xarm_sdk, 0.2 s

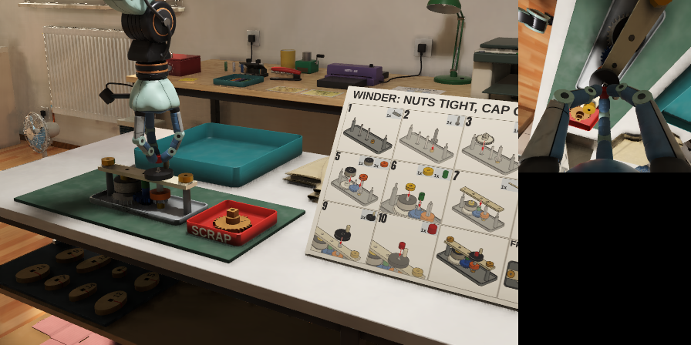R 490 -38 123, 0 0 -100, 100 -3 0, 9, tips 0 -13 146, 10 6 146, -11 6 146. Base. Camera -369 -826 460, 80 52 -31, 54 -84 -1
arm.set_servo_cartesian([489.6, -37.5, 122.9, 179.8, -0.1, 88.5])
arm.set_gripper_position(54)
arm.move_thumb(0.0, -12.7, 145.6)
arm.move_index(10.3, 5.9, 145.9)
arm.move_middle(-11.4, 6.0, 145.9)
base.move(0.0, 0.0, 0.0)

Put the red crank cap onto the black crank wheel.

arm.set_servo_cartesian([490.7, -36.9, 116.8, 179.8, -0.1, 89.0])
arm.set_gripper_position(43)
arm.move_thumb(0.0, 5.8, 135.2)
arm.move_index(-13.3, -6.4, 129.0)
arm.move_middle(12.0, -8.5, 128.9)
